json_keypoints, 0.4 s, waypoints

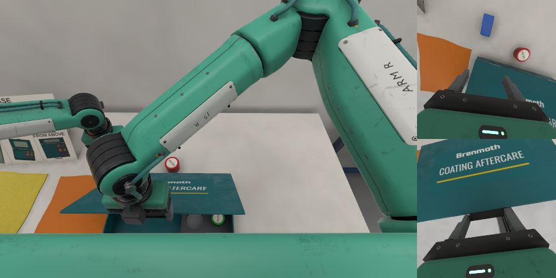R 246 135 327, -9 0 -100, -1 -100 0, 80. L 473 309 218, 0 0 -100, 10 -99 0, 81. Base. Head 0 54. Camera 128 3 790, 58 0 -82, 0 -100 0
{"right": {"points": [256.9, 134.4, 446.4, 246.5, 184.7, 327.0, 245.4, 85.0, 326.7]}, "left": {"points": [472.7, 309.1, 338.0, 478.2, 259.4, 217.9, 467.8, 359.4, 218.1]}, "base": [0.0, 0.0, 0.000], "head": [-0.002, 0.951]}

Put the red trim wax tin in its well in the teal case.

{"right": {"points": [257.0, 134.7, 446.7, 246.3, 181.9, 327.3, 245.4, 88.3, 327.1]}, "left": {"points": [505.2, 213.9, 277.7, 523.7, 161.9, 157.9, 488.6, 265.7, 157.5]}, "base": [0.0, -0.1, 0.000]}
